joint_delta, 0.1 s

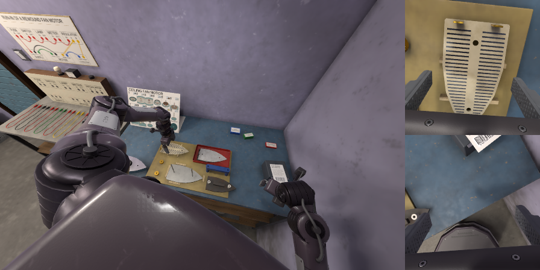R joints -5 12 -24 119 -14 -91 41, 433 -100 237, 34 0 -94, 0 -100 0, 110. L joints 57 62 -101 58 -47 7 24, 415 536 70, 1 0 -100, 91 41 1, 103. Torso joints 932. Head 36 51. Camera 116 48 837, 51 37 -78, 59 -81 0

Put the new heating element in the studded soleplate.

L500493498490497502496500 E500500
